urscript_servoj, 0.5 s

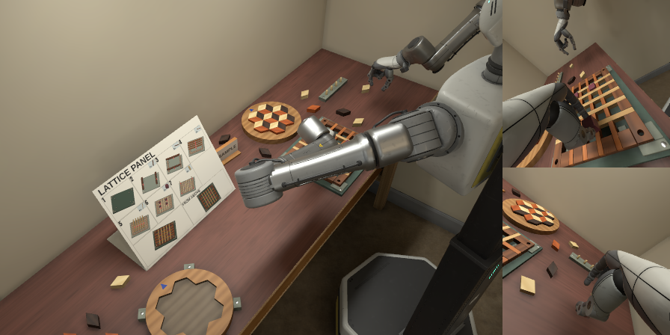R joints 83 76 -124 126 6 -39 107, 566 -270 933, 5 1 -100, 97 23 6, 21, tips 14 25 134, 16 77 135, 7 47 80, -11 44 72. L joints 41 68 -79 137 34 -39 27, 435 140 884, 2 -4 -100, -42 91 -4, 8, tips 16 -36 133, 16 -71 135, 7 -49 68, -11 -47 60. Torso joints 777. Base. Camera -310 999 1966, 57 -41 -71, -60 -80 -2
servoj([1.4534, 1.3215, -2.1584, 2.1912, 0.1044, -0.6830, 1.8600]) # right
rq_move(203) # right
set_thumb([0.014, 0.025, 0.134]) # right
set_index([0.016, 0.077, 0.135]) # right
set_middle([0.007, 0.047, 0.080]) # right
set_ring([-0.011, 0.044, 0.072]) # right
servoj([0.7242, 1.1783, -1.3718, 2.3946, 0.5993, -0.6866, 0.4752]) # left
rq_move(235) # left
set_thumb([0.016, -0.036, 0.133]) # left
set_index([0.016, -0.071, 0.135]) # left
set_middle([0.007, -0.049, 0.068]) # left
set_ring([-0.011, -0.047, 0.060]) # left
set_torso([0.777])
set_base([0.000, 0.000, 0.0000])

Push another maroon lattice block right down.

servoj([1.4520, 1.3219, -2.1578, 2.1921, 0.1024, -0.6839, 1.8610]) # right
set_thumb([0.014, 0.024, 0.134]) # right
set_index([0.016, 0.076, 0.135]) # right
set_middle([0.007, 0.047, 0.079]) # right
servoj([0.8334, 1.0670, -1.4597, 2.3372, 0.7189, -0.6621, 0.3164]) # left
rq_move(255) # left
set_thumb([0.019, -0.076, 0.113]) # left
set_index([0.026, -0.025, 0.110]) # left
set_middle([0.007, -0.048, 0.068]) # left
set_ring([-0.011, -0.046, 0.060]) # left
